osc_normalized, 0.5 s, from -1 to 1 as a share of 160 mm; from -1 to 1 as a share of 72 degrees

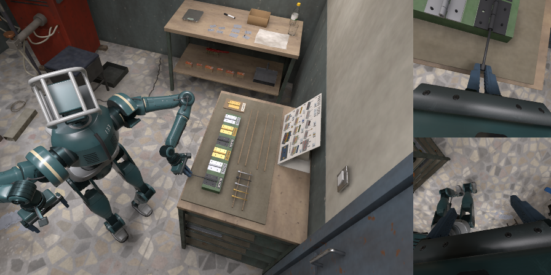R 257 -328 350, 0 0 -100, 0 -100 0, 110. L 432 263 49, 52 22 -82, 38 -93 -1, 10. Base. Camera 888 -287 1317, -33 51 -79, 80 60 5

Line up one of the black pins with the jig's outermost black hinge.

[0.000, 0.000, 0.000, 0.000, 0.000, 0.000, -1.00, 0.055, 0.026, 0.007, 0.000, 0.000, 0.000, 1.00, 0.000, 0.000, 0.000]
